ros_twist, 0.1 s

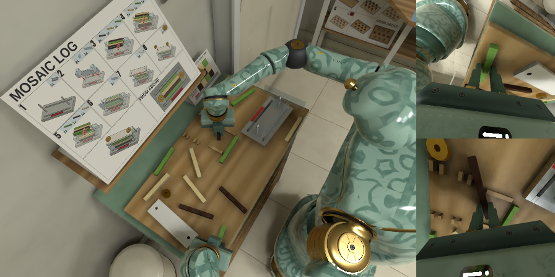R 564 10 45, 0 0 -100, -84 -54 0, 12. L 362 347 40, 6 -40 -91, 98 18 -1, 20. Base. Camera 248 451 972, 32 -38 -87, -84 -54 -7

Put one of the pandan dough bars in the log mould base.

right_twist: {linear: {x: -0.081, y: -0.062, z: 0.159}, angular: {x: 0.00, y: -0.01, z: -0.49}}
right_gripper: {position: 0.011}
left_twist: {linear: {x: 0.000, y: 0.000, z: 0.000}, angular: {x: 0.00, y: 0.00, z: 0.00}}
left_gripper: {position: 0.020}
cmd_vel: {linear: {x: 0.000, y: 0.000}, angular: {z: 0.00}}
